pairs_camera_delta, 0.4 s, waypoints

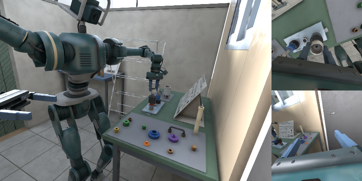R -283 47 415, 99 10 3, 0 31 -95, 110. L 124 -9 976, -6 95 30, -88 9 -46, 41. Base. Camera 458, 7 -95 -31

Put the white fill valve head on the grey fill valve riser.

R: position x=+0 y=+0 z=+0 | L: position x=-1 y=+15 z=+6 rotation rx=+0.2 ry=-0.1 rz=+0.3 grip=-10 | base forward=+0 left=+0 turn_left=+0.0
